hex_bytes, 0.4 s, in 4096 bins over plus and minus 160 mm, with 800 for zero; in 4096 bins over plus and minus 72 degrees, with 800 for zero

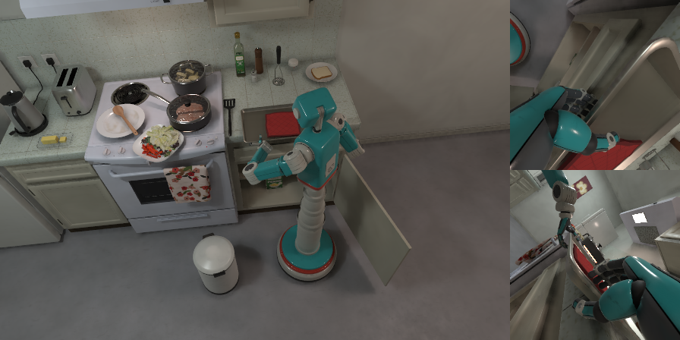R 240 1426 1377, -65 76 0, -76 -65 0, 28, tips 10 12 82, 14 50 83, 3 50 83, -8 50 80, -18 52 72. L -42 1434 1335, -10 0 99, 0 -100 0, 35, tips 10 -8 82, 14 -52 82, 3 -53 83, -8 -54 80, -18 -55 72. Camera 2346, -4 79 61, 100 5 0

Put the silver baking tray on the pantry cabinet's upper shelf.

800800800800800800C6380185680180079080180079E80180079E8018007AC801800800800800800800A478017BD80180084780080186280180086280180285E803
